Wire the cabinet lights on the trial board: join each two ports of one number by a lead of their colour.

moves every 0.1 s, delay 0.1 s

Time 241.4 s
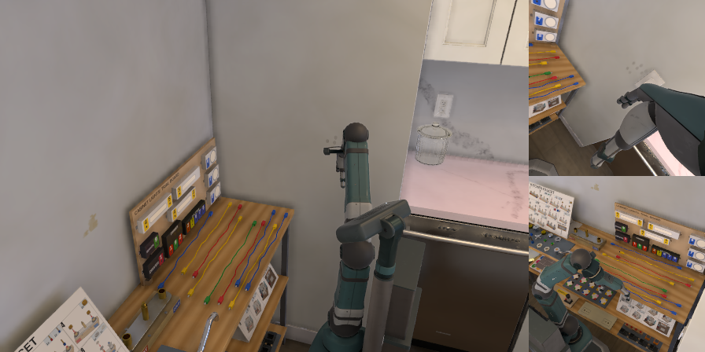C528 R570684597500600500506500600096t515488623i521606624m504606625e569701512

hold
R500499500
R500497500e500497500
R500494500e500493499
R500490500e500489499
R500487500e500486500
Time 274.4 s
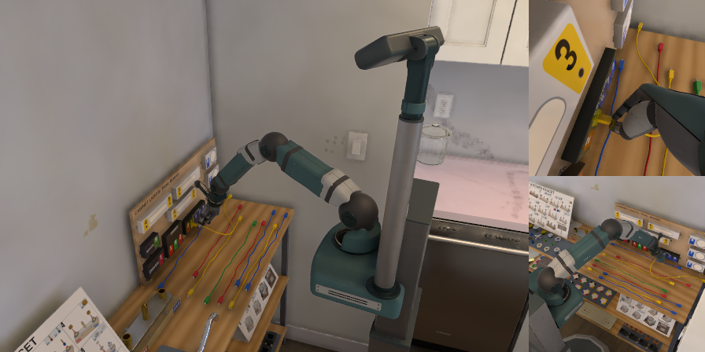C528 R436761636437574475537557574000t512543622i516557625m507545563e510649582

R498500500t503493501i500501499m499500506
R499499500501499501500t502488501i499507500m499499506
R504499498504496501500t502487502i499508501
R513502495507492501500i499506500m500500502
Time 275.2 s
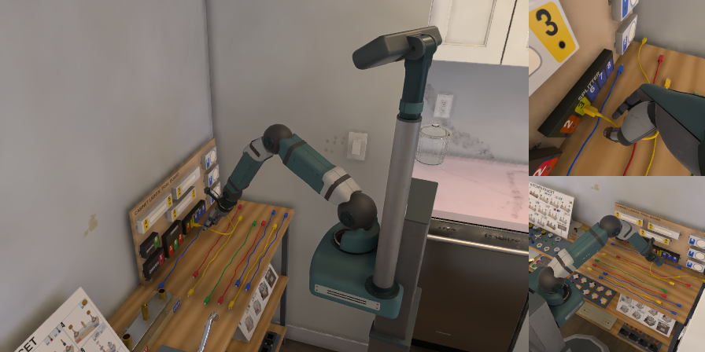C528 R446762633439576477518542589010t515529624i515565625m506543572e513642581

R521506492518483500500m500500502
R522507494519484499500
R523509496518485499500
R523510499518487498500
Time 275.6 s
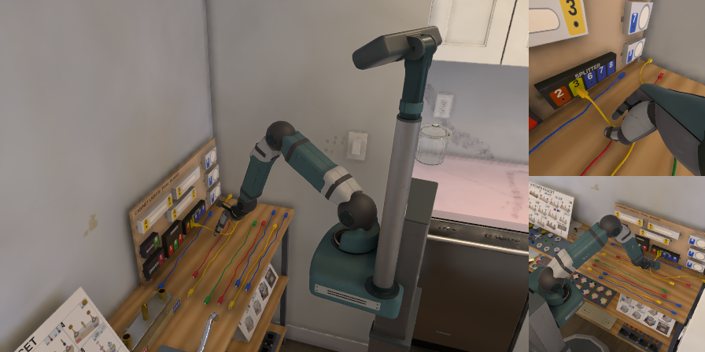C528 R455765630446583484494516599009t515530624i515564625m506543574e516639582

R520510501515490498500
R516508501511494498500
R509505500506497499500
R503502500
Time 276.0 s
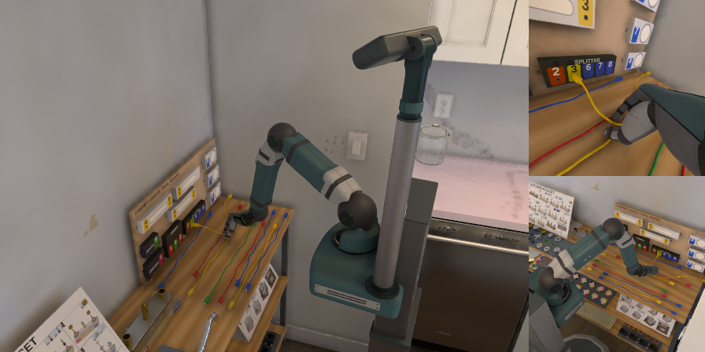C528 R464769630450587494481496598009t515530624i515564625m506543574e517642585

hold
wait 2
Rt500505500i500496500
hold
Rt500505500i500496500
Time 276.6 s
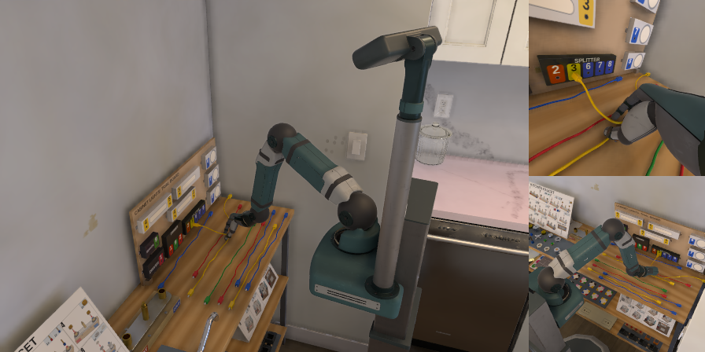C528 R464769630450587494481495598007t515531624i515563625m506543574e517642586

Rt500505500i501496500
Rt500505500i501496500
Rt500505500i501496500
Rt500505500i500496500
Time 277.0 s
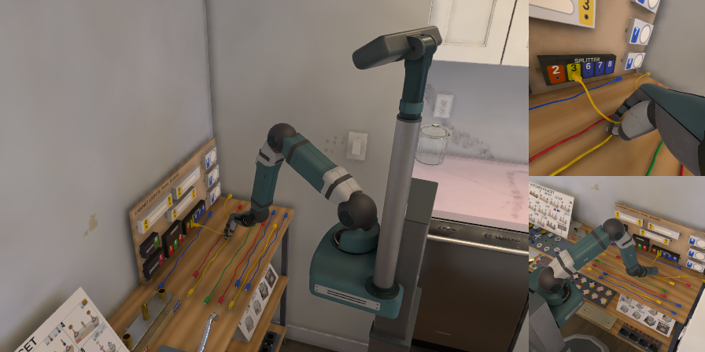C528 R464769630450587494481496598000t515538625i516557625m506543574e517642586

Rt500505500i500496500
Rt500506500i500496500
Ri501495500
Rt500505499i501494499
